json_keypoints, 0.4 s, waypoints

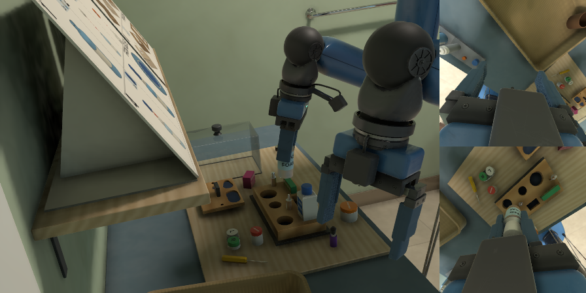R 456 -258 995, 17 -13 -98, -77 -63 -5, 31. L 612 85 1054, 20 -5 -98, 20 -98 9, 94. Base. Camera 990 422 1412, -44 -80 -41, -84 53 -12
{"right": {"points": [436.0, -242.6, 1112.4, 475.9, -241.6, 996.4, 436.4, -274.2, 993.8]}, "left": {"points": [588.4, 90.9, 1171.6, 623.8, 29.4, 1059.3, 601.0, 140.6, 1049.0]}, "base": [0.0, 0.0, 0.000]}

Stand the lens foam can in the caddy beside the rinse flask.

{"right": {"points": [470.5, -227.3, 1044.0, 490.5, -234.5, 925.5, 475.0, -247.2, 925.4]}, "left": {"points": [588.4, 90.9, 1171.6, 623.7, 29.2, 1059.3, 600.9, 140.5, 1049.0]}}
